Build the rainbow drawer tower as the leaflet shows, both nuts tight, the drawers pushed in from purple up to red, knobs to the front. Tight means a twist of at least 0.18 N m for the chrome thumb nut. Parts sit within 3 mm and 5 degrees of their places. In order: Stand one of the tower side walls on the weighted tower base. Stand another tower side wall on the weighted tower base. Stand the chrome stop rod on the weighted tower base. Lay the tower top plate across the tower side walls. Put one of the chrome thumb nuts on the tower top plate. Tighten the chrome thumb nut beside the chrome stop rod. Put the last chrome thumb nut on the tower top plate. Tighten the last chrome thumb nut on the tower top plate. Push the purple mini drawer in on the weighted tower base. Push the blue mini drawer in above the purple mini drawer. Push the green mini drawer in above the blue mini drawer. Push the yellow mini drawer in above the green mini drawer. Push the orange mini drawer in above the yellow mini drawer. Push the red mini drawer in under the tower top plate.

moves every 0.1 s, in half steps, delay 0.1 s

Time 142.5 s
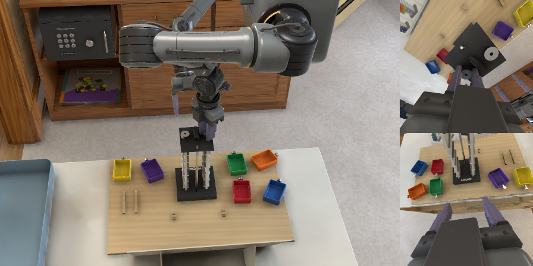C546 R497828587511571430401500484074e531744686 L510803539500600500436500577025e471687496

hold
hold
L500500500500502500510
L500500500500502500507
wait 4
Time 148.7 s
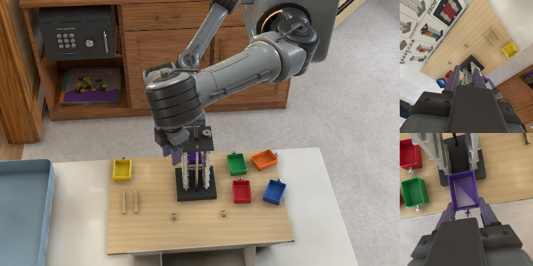C546 R499851569504586450400500491057e529761666 L485793506500600500437500578032e491681445

hold
hold
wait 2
R501500496
R501502489501500498500
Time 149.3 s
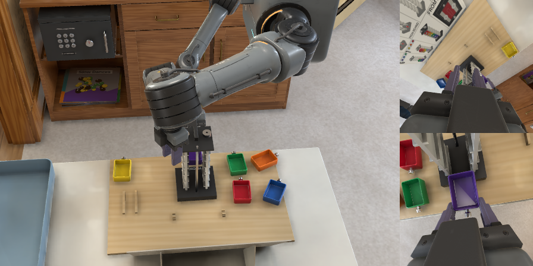C546 R499851569504586450400500491057e529761666 L485793506500600500437500578032e491681445

R503502487
R503500487
R503500481
R502500470
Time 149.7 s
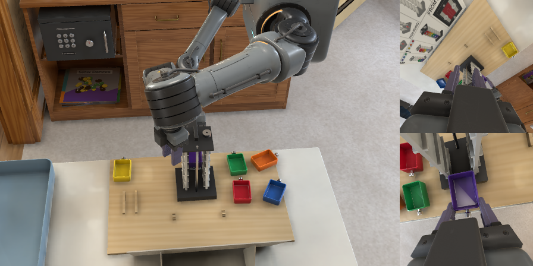C546 R500851566505587451400501491057e528762663 L485793506500600500437500578032e491681445

R503500460
R504500453
R504500449
R503500451
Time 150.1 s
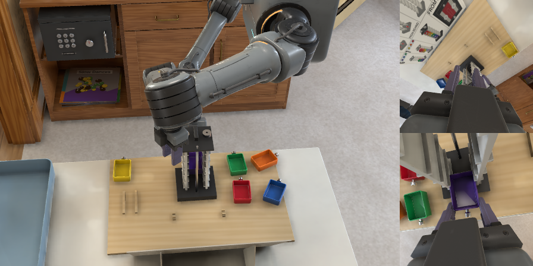C546 R501851557505587451400501491057e527766656 L485793506500600500437500578032e491681445

R503500472
R502500493
hold
hold
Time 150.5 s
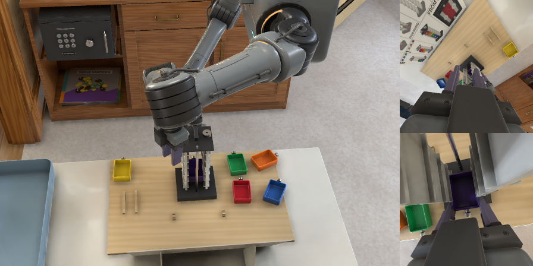C546 R501851552505587451400501491057e527767653 L485793506500600500437500578032e491681445

hold
R500500500
R500500500500500500511
hold
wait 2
